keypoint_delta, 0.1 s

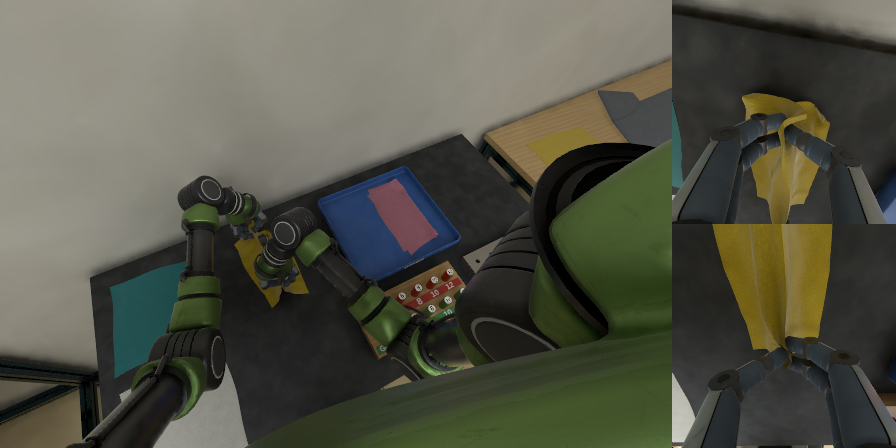R -143 789 283, 1 100 0, 85 -1 53, 0, tips 0 -4 141, 12 8 144, -12 7 144. L -245 796 438, -2 100 -1, 87 2 50, 0, tips 0 6 141, 12 -6 143, -12 -5 144. Base. Camera 861, 0 86 50, 100 0 0

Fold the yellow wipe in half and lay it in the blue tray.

R496487494499499500500499499t500518489i500482491m500484492 L497480496502499500502500500t500481489i500515493m500516492 B500500500
